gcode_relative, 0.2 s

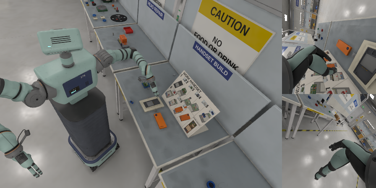R 308 -412 209, 0 0 -100, 100 0 0, 81, tips 13 -10 103, 18 89 104, 3 90 105. L 408 419 162, 24 38 -89, -86 51 -1, 15, tips 13 -20 104, 13 -58 106, 6 -37 63. Base. Camera 793 -278 1041, -40 52 -75, 73 67 8

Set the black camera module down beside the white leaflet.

T2 G91 G1 X-25.3 Y46.5 Z-21.0 A3.4 B-2.5 C-5.2 S15.2
